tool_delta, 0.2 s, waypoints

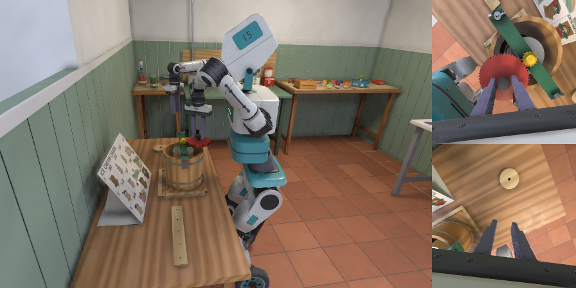R -230 516 1569, 0 100 0, 45 0 89, 34. L -70 543 1263, 2 100 0, -93 2 36, 36. Base. Camera 823, 2 42 91, 100 -4 0

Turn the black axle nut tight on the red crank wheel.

R500500500500501500500 L501500500500500519464 B500500500
